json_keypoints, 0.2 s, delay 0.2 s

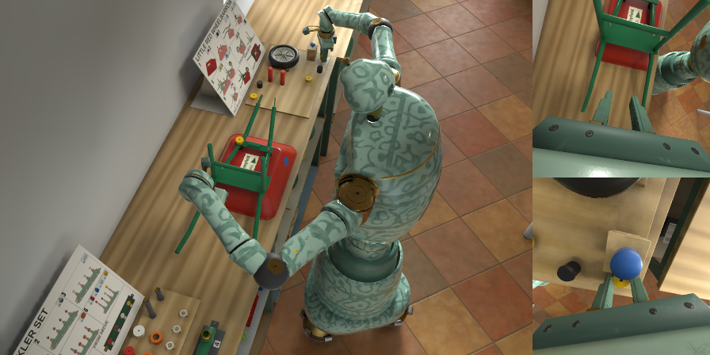R 367 -703 843, 0 0 -100, 44 -90 0, 27. L 474 296 1086, 0 -42 -91, -100 0 0, 30. Base. Camera 63 1087 2391, 18 -57 -80, -95 -30 0
{"right": {"points": [367.1, -702.7, 963.5, 356.7, -681.6, 843.5, 377.4, -723.6, 843.4]}, "left": {"points": [474.1, 346.6, 1194.4, 448.3, 296.3, 1085.6, 498.8, 296.0, 1085.5]}, "base": [0.0, 0.0, 0.000]}

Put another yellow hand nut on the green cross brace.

{"right": {"points": [366.9, -702.3, 1057.8, 361.9, -693.7, 937.8, 372.4, -711.0, 937.9]}, "left": {"points": [474.1, 346.9, 1194.3, 448.4, 296.5, 1085.5, 498.9, 296.3, 1085.4]}, "base": [0.0, -0.2, 0.000]}
